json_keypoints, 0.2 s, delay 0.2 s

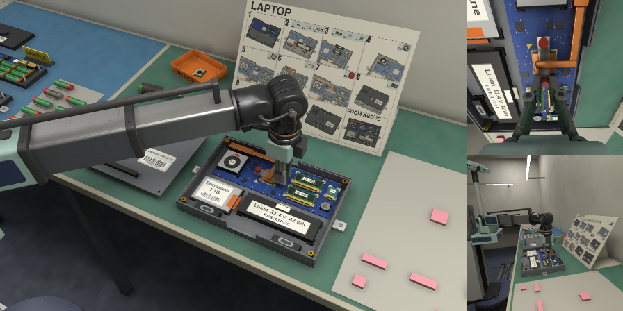R 545 -608 37, 0 0 -100, 100 -1 0, 12. Base. Camera -59 -847 820, 58 35 -74, 46 -88 -6
{"arm": {"points": [545.3, -608.1, 157.0, 529.6, -607.8, 37.0, 561.4, -608.3, 37.0]}, "base": [0.0, 0.0, 0.000]}

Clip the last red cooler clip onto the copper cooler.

{"arm": {"points": [545.4, -608.1, 141.5, 535.4, -607.9, 21.5, 555.4, -608.2, 21.5]}, "base": [0.0, -0.2, 0.000]}
